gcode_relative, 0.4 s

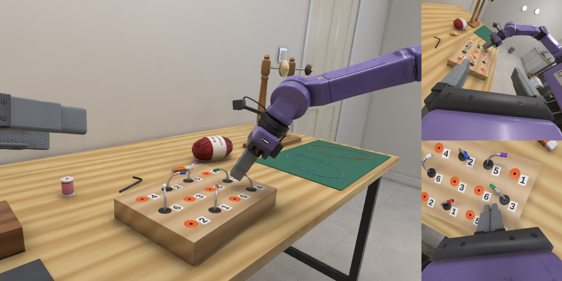R 629 -102 83, 34 35 -87, 72 -70 0, 5. L 540 283 237, 18 -96 -21, -89 -25 39, 94. Camera 157 337 327, 77 -58 -26, -59 -81 6

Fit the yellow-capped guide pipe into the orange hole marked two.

T1 G91 G1 X0.6 Y0.9 Z21.7 A0.0 B0.0 C0.0 S0.0
